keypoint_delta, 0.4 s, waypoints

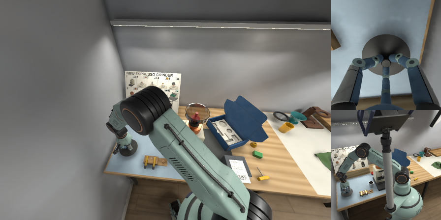R -253 709 337, -1 100 0, -73 -1 68, 18, tips 0 -16 147, 14 8 147, -17 10 146. Base. Camera 1557, 0 72 69, 100 0 0

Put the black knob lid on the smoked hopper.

R521406502490499511513499490t500514492i483489489m517490490 B500500500
